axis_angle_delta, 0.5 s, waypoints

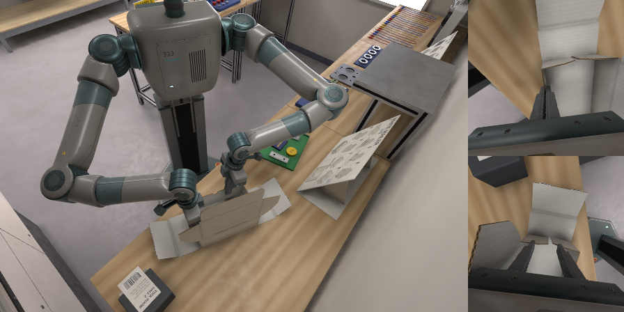R 565 -146 85, 2 3 -100, -100 -2 -2, 58. L 478 21 61, 1 -14 -99, 100 0 1, 3. Base. Camera 943 -199 954, -54 28 -79, 40 91 4

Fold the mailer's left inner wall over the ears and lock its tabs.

right position: -0.2 0.0 -1.1; rotation: -0.02 1.00 0.07 1.0; gripper: 6.0
left position: 0.0 0.0 0.9; rotation: 0.30 0.71 0.64 0.9; gripper: 2.5
base: 0.0 0.0 0.0
